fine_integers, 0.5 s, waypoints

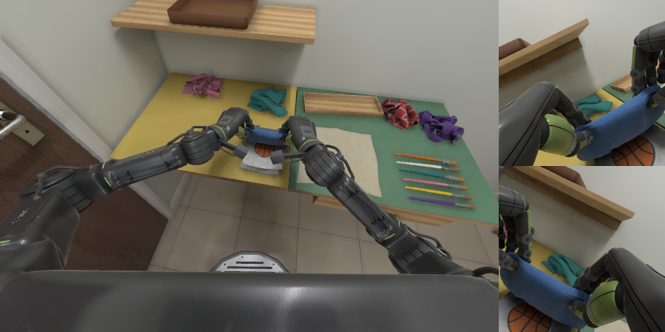R 503 -104 140, 54 24 -81, 84 -4 54, 4, tips 16 30 124, 23 49 125, 4 49 126, -13 47 121, -28 49 109. L 521 4 141, 41 -41 -81, -80 26 -54, 3, tips 15 -36 124, 21 -53 126, 4 -55 124, -12 -48 121, -28 -49 109. Base. Head 1 57. Camera 92 1 584, 54 1 -84, 1 -100 0
50263,-10378,13998,19432,19998,8357,397,1592,3032,12434,2259,4931,12524,432,4927,12627,-1298,4731,12148,-2775,4873,10917,52081,421,14055,-16040,23973,-9081,334,1479,-3601,12445,2055,-5323,12644,388,-5549,12450,-1227,-4776,12143,-2789,-4935,10920,0,0,0,103,9948

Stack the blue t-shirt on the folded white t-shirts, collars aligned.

48256,-9960,11877,18968,19270,9095,0,1636,4858,11862,2011,3818,12022,457,4291,12282,-1292,4791,12141,-2768,4869,10917,49925,826,11918,-15804,23256,-9982,0,1657,-5514,11734,1964,-3904,12119,414,-5259,12336,-1217,-4765,12134,-2766,-4957,10919,3,-2,0,97,9927
